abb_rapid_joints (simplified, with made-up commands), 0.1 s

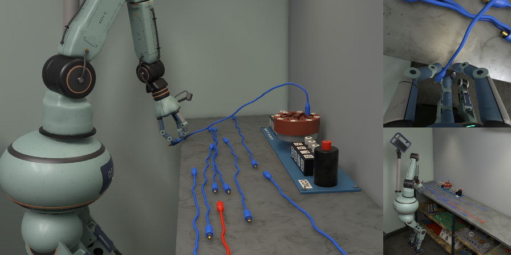R joints -43 22 142 80 -21 65, 281 198 14, 34 -4 -94, -24 -97 -4, 25, tips 0 -21 147, 18 10 147, -18 11 146. Torso joints 276. Base. Camera 331 -1282 432, 0 97 -25, 100 -1 -5
MoveAbsJ [-43.4,22.2,142.3,80.1,-21.1,64.9], v10, fine, tool0;
g_MoveTo 25.4;
Set_thumb [0.0,-20.7,146.7];
Set_index [18.1,10.5,146.5];
Set_middle [-17.6,10.6,146.4];
Set_torso [275.9];
Set_base [0.0,0.0,0.0];

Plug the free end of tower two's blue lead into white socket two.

MoveAbsJ [-43.2,23.3,142.1,77.6,-21.4,67.1], v100, fine, tool0;
g_MoveTo 25.5;
Set_thumb [0.0,-21.1,146.2];
Set_index [18.6,10.5,146.9];
Set_middle [-17.5,10.6,146.5];
